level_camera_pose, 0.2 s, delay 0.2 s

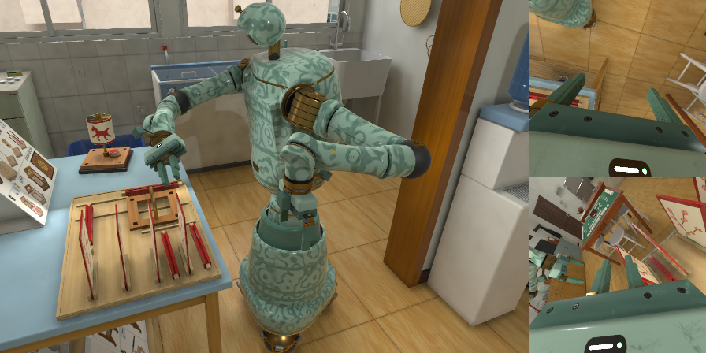R -244 472 843, 32 36 -88, -83 55 -8, 26. L 81 542 714, -1 100 1, 37 1 -93, 110. Base. Camera 717, 1 48 88, 100 -2 0
R439618461532536412417555492026 L520635428499600501537501407110 B500500500

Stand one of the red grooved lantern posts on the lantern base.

R437618463530542414442579519026 L520635429
